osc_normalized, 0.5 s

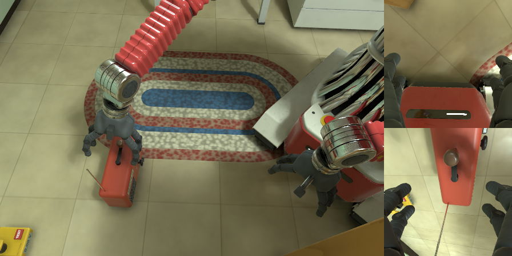R 686 -422 194, 33 3 -94, -63 75 -19, 103, tips 18 -59 146, 18 60 146, -18 60 146, -18 -60 146. L 398 -17 206, 0 0 -100, 0 -100 0, 126, tips 18 74 147, 18 -74 147, -18 -74 147, -18 74 147. Camera 767 -47 865, -37 -36 -85, -73 69 2

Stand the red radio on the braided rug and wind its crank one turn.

[-0.026, 0.010, -0.424, 0.055, 0.038, 0.004, -0.45, 0.000, 0.015, 0.000, 0.000, -0.049, 0.003, 0.000, -0.049, 0.003, 0.000, 0.049, 0.003, 0.000, 0.000, 0.000, 0.000, 0.000, 0.000, -1.00, 0.000, 0.000, 0.000, 0.000, 0.000, 0.000, 0.000, 0.000, 0.000, 0.000, 0.000, 0.000]
